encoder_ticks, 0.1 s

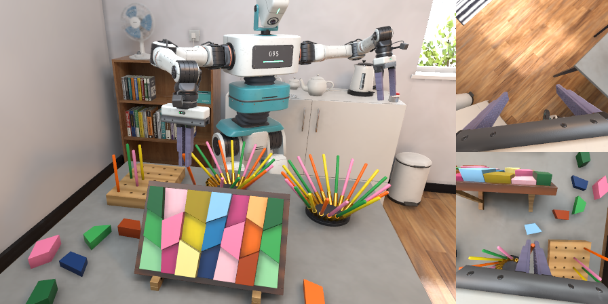R joints 103 59 -109 62 -84 84 -138, 535 -525 203, 5 -6 -100, -64 -77 2, 9. L joints 105 91 -85 119 -92 97 -133, 386 451 291, 24 9 -97, 34 -94 0, 128. Torso joints 377. Base. Camera 1362 -763 598, -84 38 -39, 41 91 1
3221,2720,813,2754,1087,3004,476,9,3244,3079,1078,3397,1003,3157,536,128,377,0,0,2048

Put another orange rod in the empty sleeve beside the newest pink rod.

3154,2613,829,2620,1153,3034,446,0,3245,3079,1079,3398,1004,3157,536,128,377,0,0,2048
